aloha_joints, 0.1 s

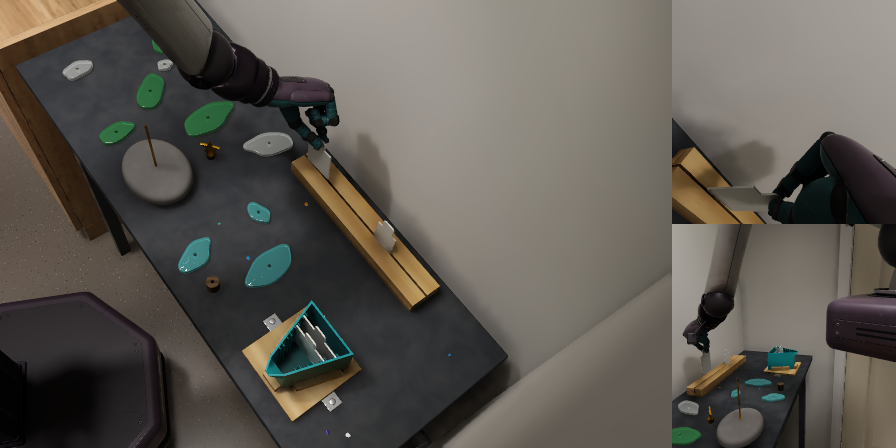R joints -29 56 -7 102 44 -33 -55, 613 142 948, 32 -44 -84, 90 42 13, 0, tips 15 38 125, 17 51 125, 6 44 66, -10 41 59, -22 41 53. Torso joints 825. Camera 431 -427 1774, 19 44 -88, 97 -20 10
[-0.512, 0.971, -0.117, 1.780, 0.774, -0.570, -0.964, 0.00, 0.015, 0.038, 0.125, 0.017, 0.051, 0.125, 0.006, 0.044, 0.066, -0.010, 0.041, 0.059, -0.022, 0.041, 0.053, 0.825]

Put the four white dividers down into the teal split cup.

[-0.397, 0.846, -0.101, 1.943, 0.587, -0.591, -0.878, 0.00, 0.016, 0.046, 0.122, 0.017, 0.046, 0.123, 0.006, 0.045, 0.065, -0.010, 0.042, 0.058, -0.022, 0.041, 0.052, 0.825]
